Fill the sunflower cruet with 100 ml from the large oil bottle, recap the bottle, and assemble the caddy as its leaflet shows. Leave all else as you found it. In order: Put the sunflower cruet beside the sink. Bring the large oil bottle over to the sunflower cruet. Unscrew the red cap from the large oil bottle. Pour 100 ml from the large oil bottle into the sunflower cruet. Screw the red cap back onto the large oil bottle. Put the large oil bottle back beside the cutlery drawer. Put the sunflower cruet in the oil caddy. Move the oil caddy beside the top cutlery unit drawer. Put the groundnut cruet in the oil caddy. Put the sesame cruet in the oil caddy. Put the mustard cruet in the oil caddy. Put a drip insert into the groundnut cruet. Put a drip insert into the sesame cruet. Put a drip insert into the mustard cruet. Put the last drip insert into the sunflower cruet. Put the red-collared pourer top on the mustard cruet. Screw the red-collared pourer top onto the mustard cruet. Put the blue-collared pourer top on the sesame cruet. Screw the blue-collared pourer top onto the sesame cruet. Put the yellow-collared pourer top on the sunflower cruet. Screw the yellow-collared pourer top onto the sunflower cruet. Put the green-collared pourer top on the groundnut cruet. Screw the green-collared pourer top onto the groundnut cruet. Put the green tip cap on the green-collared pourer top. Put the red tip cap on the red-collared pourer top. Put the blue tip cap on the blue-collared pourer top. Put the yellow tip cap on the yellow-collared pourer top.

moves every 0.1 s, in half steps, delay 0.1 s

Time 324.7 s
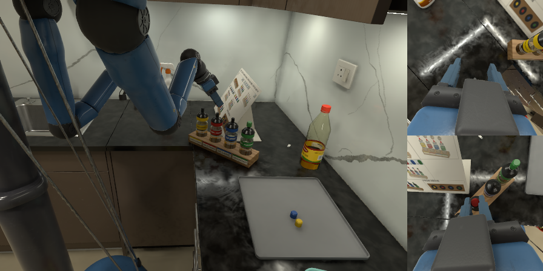C529 R519601503555582516528499404020e471582421 L442611532545578543570500428064e384600442

R501518502
R500510500500498500500
R500506500
hold
hold
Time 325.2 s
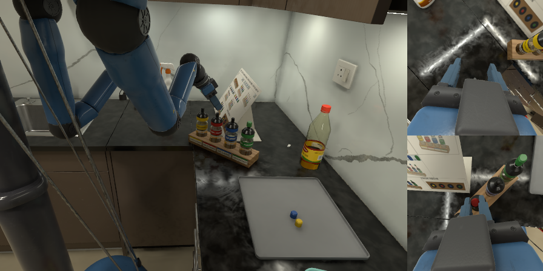C529 R519604504555582516529500404020e471582420 L442611532545578543570500428064e384600442

hold
R497508497
R496518495
R497522497
R497522499
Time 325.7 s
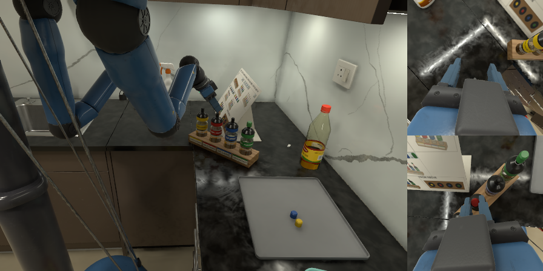C529 R519606503555582516529500404020e471583420 L442611532545578543570500428064e384600442

R500520500
R500518500
R500516500
R499516498
R497522499
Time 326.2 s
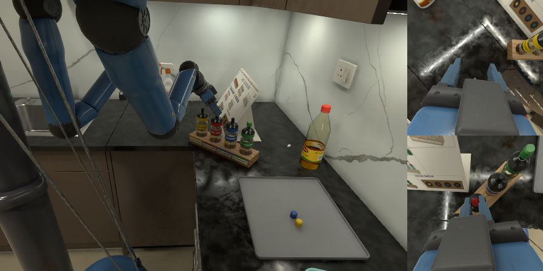C529 R519610503556581517529500404020e471584418 L442611532545578543570500428064e384600442

R497524499
R499526498 L501502504498500501500
hold
hold
hold
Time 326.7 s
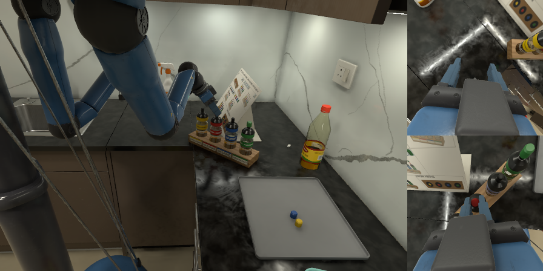C529 R519610503557581517529500404020e470584418 L442611532545579543570500428064e384600443

R499512498
R499500498
R500494500
R500490500
R500488500
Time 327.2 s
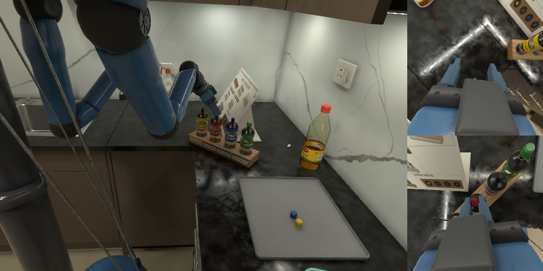C529 R519610503555582516529499404020e471584418 L442611532544579543570500428064e384601443

hold
hold
hold
hold
R500504500
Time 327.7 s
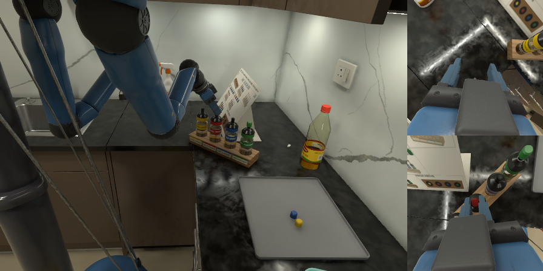C529 R519609503555582516529500404020e471584419 L442611532544579543570500428064e384600443

R500506500499500498516
R497504499
L499498498
hold
hold
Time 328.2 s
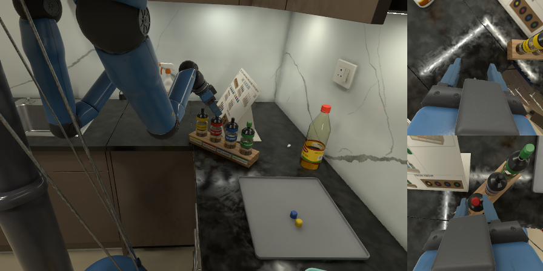C529 R519610503556582516529499404036e471584418 L442611532544579543570500428064e384600443

hold
R502496499
R503470497501498502500
R505446490499496503500
R521456460495492504500
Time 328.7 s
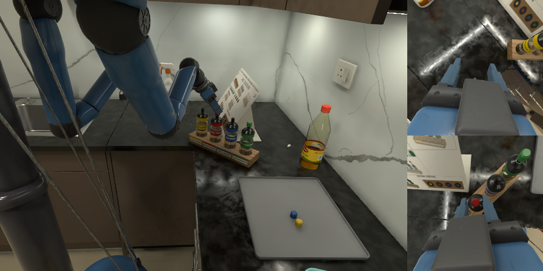C529 R519606503555582517530500405036e471584419 L442611532544579543570500428064e384600443

R540482428493486504500
R551510412492484507500
R552528409492482507500
R551536412490478508500
R549536412490478508503
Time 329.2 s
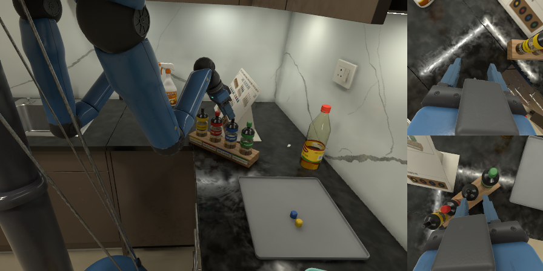C529 R531606482547586519544495411036e475590407 L442611532544579543570500428064e384600443

R549536412490476508500
R549536412490476508506
R549534412492474507500
R549536412492474507503
R549536412492474509500
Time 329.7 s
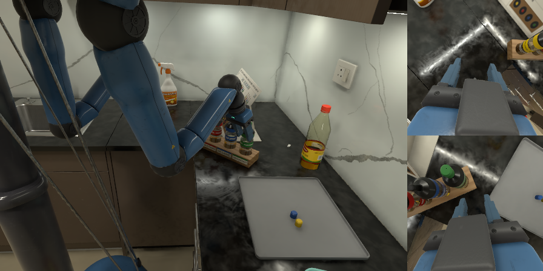C529 R546617455534591521567492426045e478596388 L442611532544579543570500428064e384600443

R549536412492472509503
R549536411494472506500
R547536411494472506500
R549534412494474506500
R549534412496474508500
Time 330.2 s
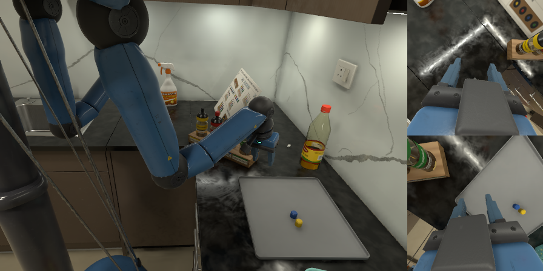C529 R560627430521595524585494447048e481597379 L442611532544579543570500428064e384600443

R549534412496476508500
R549534412496478506503
R548534415497478505500
R545532420499480503500
R537528433499486503500
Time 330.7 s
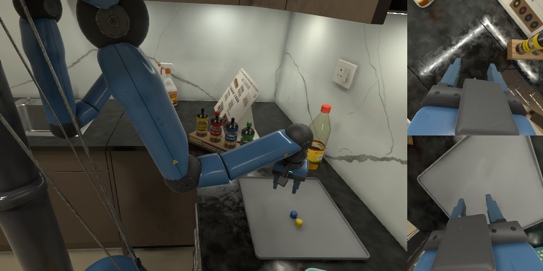C529 R573637406510596525595499468051e491595374 L442611532544579543570500428064e384600443

R529524448499490503500
R517522469498494501500
R508520485
R502514493
R501508497500500500500
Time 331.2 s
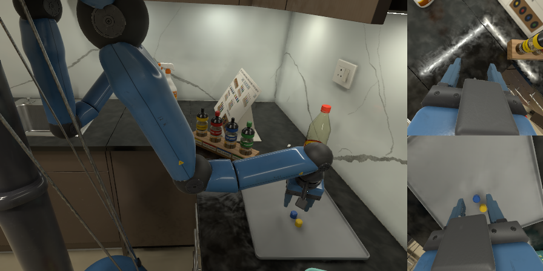C529 R578643398507596525596500473051e495593372 L442611532544579543570500428064e384600443

R501504497
R501502497
hold
hold
hold
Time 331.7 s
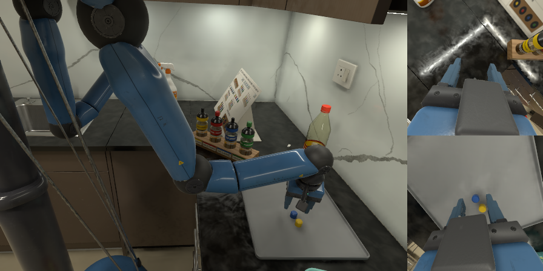C529 R578644398507596525596500473051e495593372 L442611532544579543570500428064e384600443

R500512500498498501500
R500526500
R500528500
R500524500
R500518500
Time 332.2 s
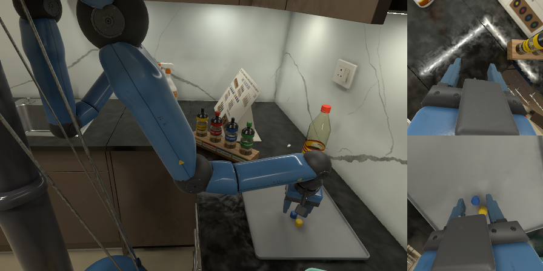C529 R578649398507597525596500474051e495593372 L442611532544579543570500428064e384600443

R499514498
R499508498
R500502500
hold
R500500500500500500465
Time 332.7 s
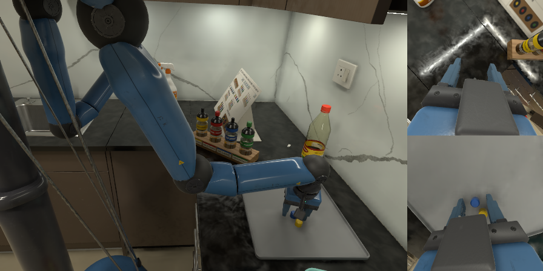C529 R578652398507597525596500473051e495593372 L442611532544579543570500428064e384600443

hold
hold
hold
hold
hold
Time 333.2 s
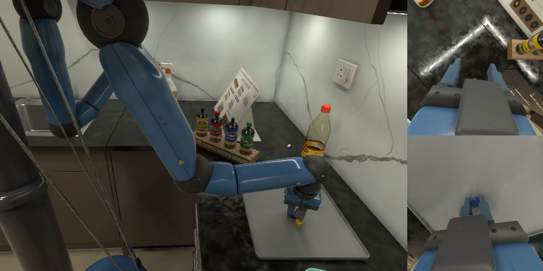C529 R578652398507597525596500473020e495593372 L442611532544579543570500428064e384600443

hold
R500498500500500500494
hold
hold
R500500500
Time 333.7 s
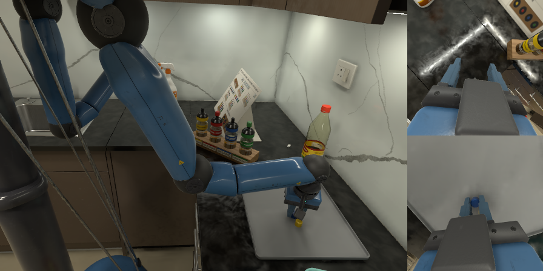C529 R578651398507597525596500473020e495593372 L442611532544579543570500428064e384600443

hold
hold
hold
R494474508
R490448520
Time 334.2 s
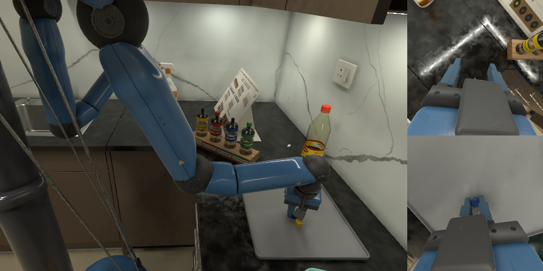C529 R578649398507597525596500473020e494593372 L442611532544579543570500428064e384600443

R477440545
R466444570
R460450583500502500500
R459454587
R459456587
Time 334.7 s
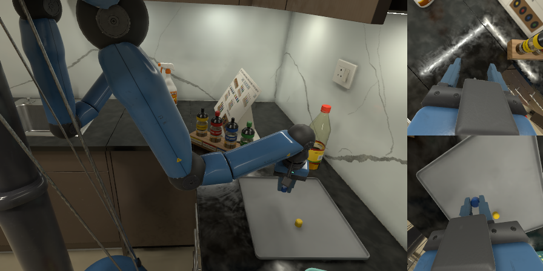C529 R569634417508597524596499472020e490595378 L442611532544579543570500428064e384600443

R461456586
R461454586501502502500
R458454585
R458454585502502499500
R459454587
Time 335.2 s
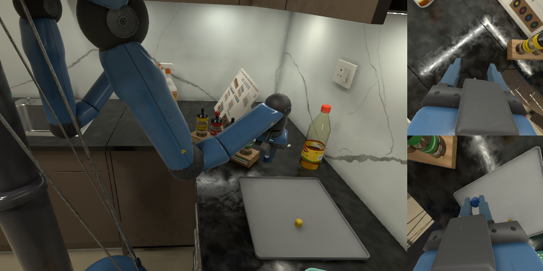C529 R558623439508597524596500471020e490594385 L442611532544579543570500428064e384600443

R459454587
R459454587501502502500
R459454587
R459454587
R460456584
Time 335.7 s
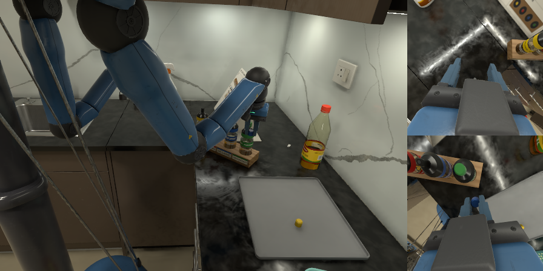C529 R547610463508597524595500469020e491589397 L442611532544579543570500428064e384600443

R460456584500502500500
R460458583
R462464578
R469484565
R476504550
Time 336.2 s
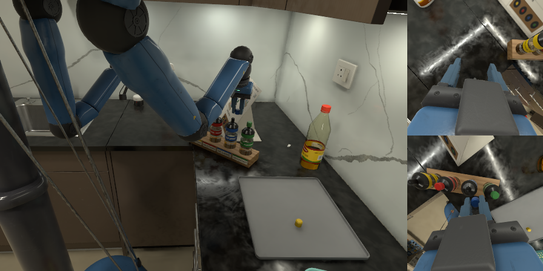C529 R536599486508597524595500469020e492581413 L442611532544579543570500428064e384600443

R486516528
R495520510502502499500
R498518501
R500510500
R500506500
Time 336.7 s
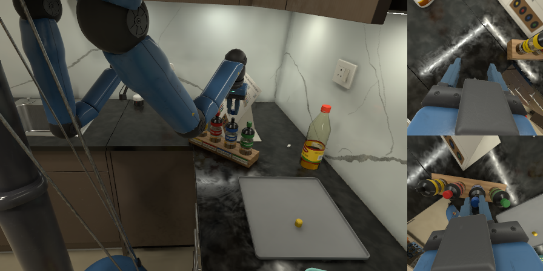C529 R534604492509597524595500468020e490580416 L442611532544579543570500428064e384600443

hold
hold
hold
R503508497
R505516496
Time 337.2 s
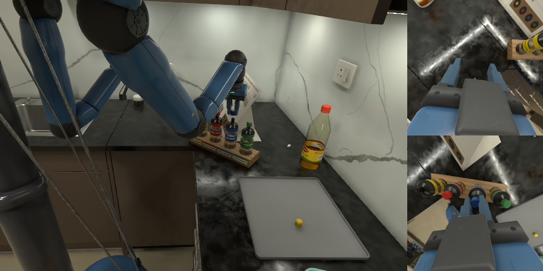C529 R534605492509597524595500468020e490581415 L442611532544579543570500428064e384600443

R503520497501498502500
R501520497
R499518498500500500500
R500516500
R500516500
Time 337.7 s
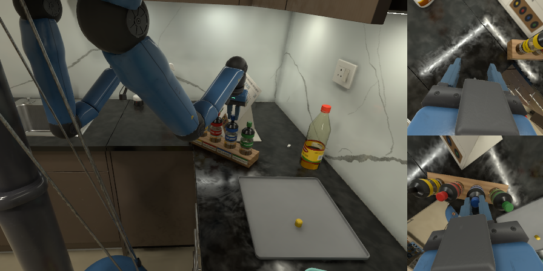C529 R534610491508597524595500468020e490582414 L442611532544579543570500428064e384600443

R500514500
R499520498
R500524500
hold
hold
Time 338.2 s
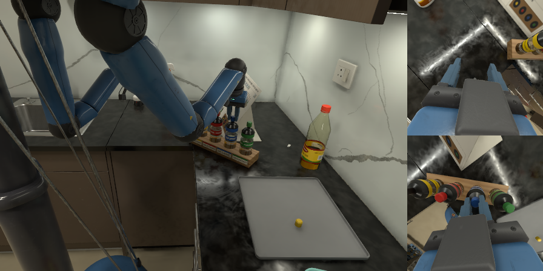C529 R534611491509596526595500468020e489582413 L441611531545578543570500428064e384600443

hold
R499512498
R499500498
R500494500
R500490500
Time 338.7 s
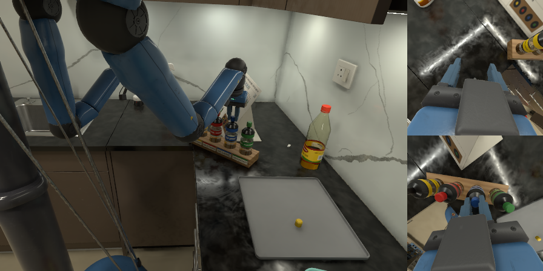C529 R534611491508597525595500468020e489582413 L442611532544579543570500428064e384601443

R499488498
hold
hold
hold
hold
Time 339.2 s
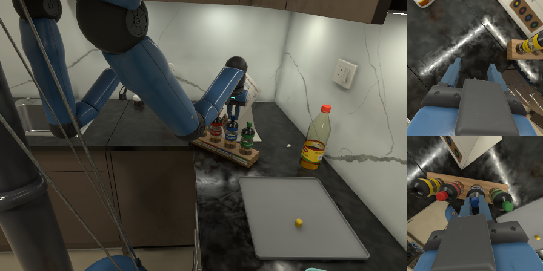C529 R534610491508597524595500468020e490582414 L442611532544579543570500428064e384600443

R500504500
R500506500500500500516
R497504499
hold
hold
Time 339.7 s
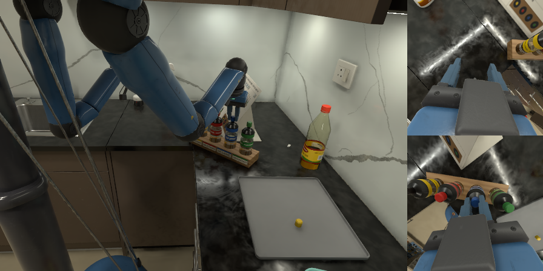C529 R534611491508597524595500468023e490582414 L442611532544579543570500428064e384600443

R500500500
hold
R502496499
R501470497500502500500
R505446488500506500500
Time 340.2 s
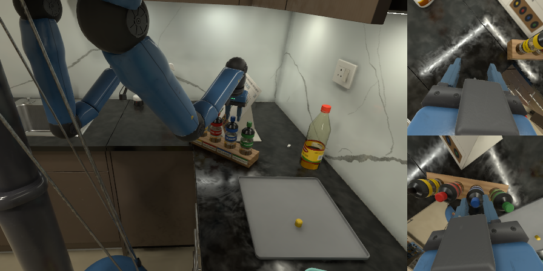C529 R535608491508597524595500468036e490581414 L442611532544579543570500428064e384600443

R519456456498512501500
R533484422498518501500
R541514407499522503500
R542532404497524503500
R542540404496528501500
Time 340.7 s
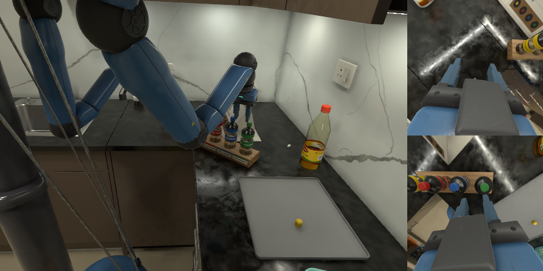C529 R542605474510597522589501454036e492585408 L442611532544579543570500428064e384600443

R541540407498530501504
R541538407498530501500
R541538407498532501507
R543540406497532499500
R542540404497532499504
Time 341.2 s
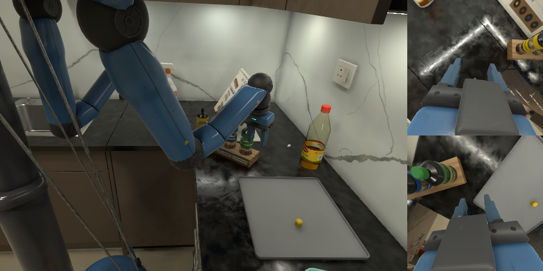C529 R554616447515597517571501430043e490592393 L442611532544579543570500428064e384600443

R542538404499532498500
R543538406499534498503
R541538407499532498500
R541538407499530498500
R543538406499530498500
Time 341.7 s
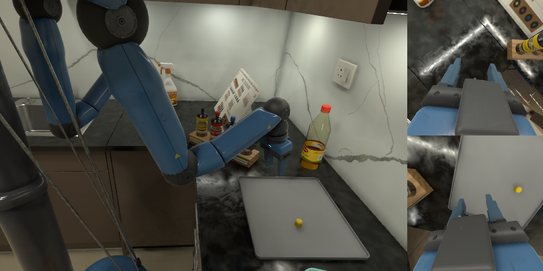C529 R566627421520597511546500411049e486595381 L442611532544579543570500428064e384600443

R541538407499528498500
R540538409501526497500
R537536414501522496500
R531532427499516496500
R524528444499512498500
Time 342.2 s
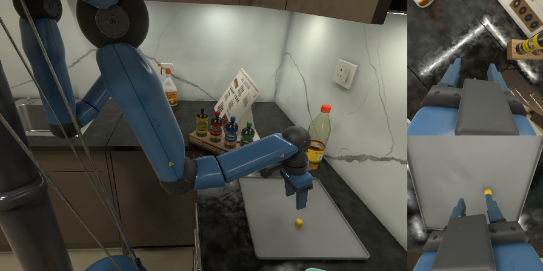C529 R578638394525597506522500403049e486596373 L442611532544579543570500428064e384600443

R515522468500508500500
R508518487
R504514494499502498500
R501510496
hold
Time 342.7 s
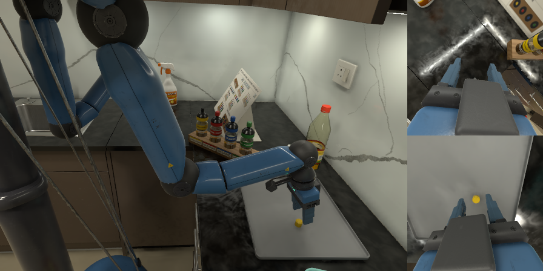C529 R580643389525597505518500402049e487596372 L442611532544579543570500428064e384600443

R500502500
hold
hold
hold
hold
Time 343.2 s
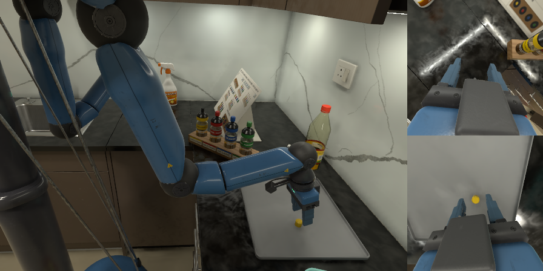C529 R580644389525597505518500402049e487596372 L442611532544579543570500428064e384600443

R497512499
R497524499500502500500
R498528501
R500524500
R498520501
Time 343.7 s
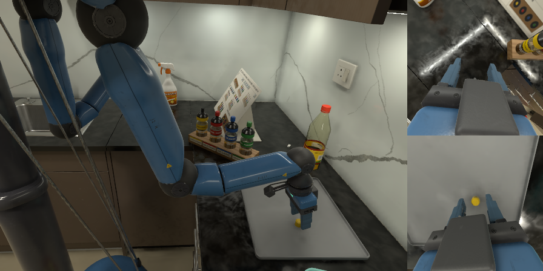C529 R580649389525597504517500402049e486596372 L442611532544579543570500428064e384600443

R500514500
R500508500
hold
hold
R500500500500500500467
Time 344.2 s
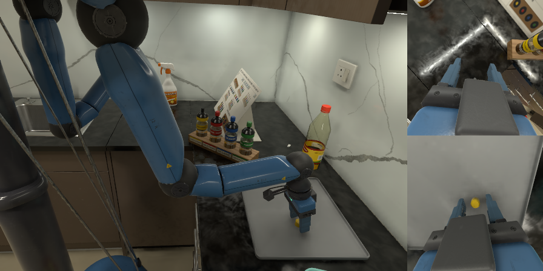C529 R580651389525597504517500402049e486596372 L442611532544579543570500428064e384600443

hold
hold
hold
hold
hold
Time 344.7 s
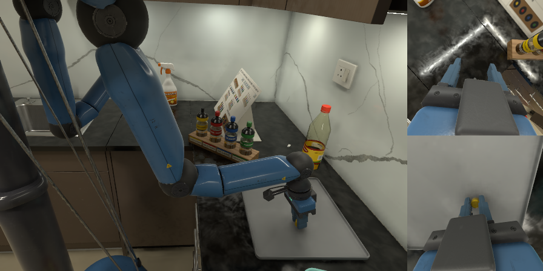C529 R580652389525597504517500402020e486596372 L442611532544579543570500428064e384600443

hold
R499498498500500500494
hold
R498500501
hold
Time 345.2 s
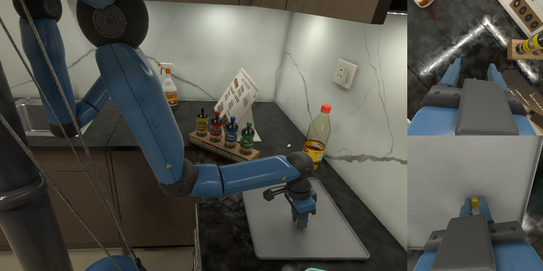C529 R580651389525597504517500402020e486596372 L442611532544579543570500428064e384600443

hold
hold
R495474510
R487448523500498500500
R469446548
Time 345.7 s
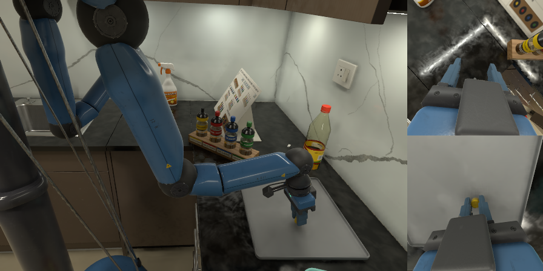C529 R579647391526597505518500402020e486597372 L442611532544579543570500428064e384600443

R455454574500498500500
R448460584500496500500
R445464589501494502500
R445466589501494502500
R447466589
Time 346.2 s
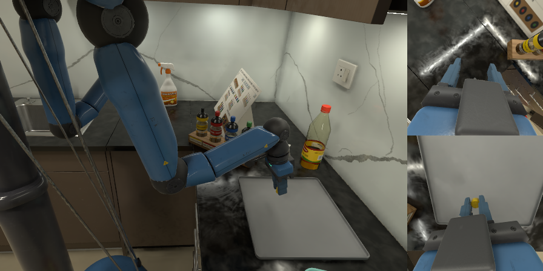C529 R566635412525597505521499402020e481598376 L442611532544579543570500428064e384600443

R447466589501496502500
R447466589500494500500
R445464589502494499500
R445464589503494501500
R447464589501494502500
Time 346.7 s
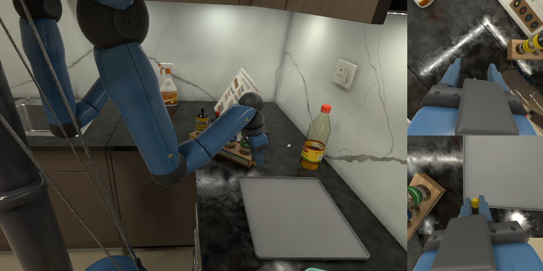C529 R549625439525596507526500404020e479597385 L442611532544579543570500428064e384600443

R447466589501494502500
R447466589500494500500
R447466589500494500500
R445466589501494502500
R447464589501494502500
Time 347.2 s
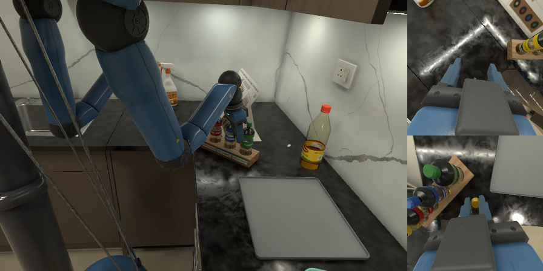C529 R535616462525597508531499405020e480594395 L442611532544579543570500428064e384600443

R446464587500494500500
R446466587502494499500
R447466589502494499500
R447464589501494502500
R444464588501494502500
